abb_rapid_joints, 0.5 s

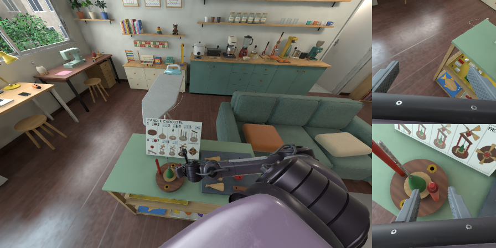R joints 3 61 -51 120 0 -57 -104, 437 -213 204, 60 -5 -80, -9 -100 0, 44. L joints -1 113 -111 141 74 1 -112, 240 398 347, 83 -2 -56, 7 -99 13, 110. Torso joints 916. Base. Head -34 43. Camera 137 -30 873, 60 -42 -69, -56 -83 1
T_ROB_R: MoveAbsJ [2.6,60.5,-50.6,120.3,0.2,-56.5,-103.8], vmax, fine, tool0;
T_ROB_R: g_MoveTo 43.8;
T_ROB_L: MoveAbsJ [-1.0,113.2,-110.6,140.8,74.3,1.0,-112.0], vmax, fine, tool0;
T_ROB_L: g_MoveTo 110.0;
Set_torso [916.0];
Set_base [0.0,0.0,0.0];
Set_head [-34.2,43.1];

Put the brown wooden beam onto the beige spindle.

T_ROB_R: MoveAbsJ [-10.6,88.5,-50.9,129.0,8.8,-35.4,-101.7], vmax, fine, tool0;
T_ROB_L: MoveAbsJ [-1.0,113.3,-110.4,140.8,74.1,0.9,-111.8], vmax, fine, tool0;
Set_head [-34.0,43.1];
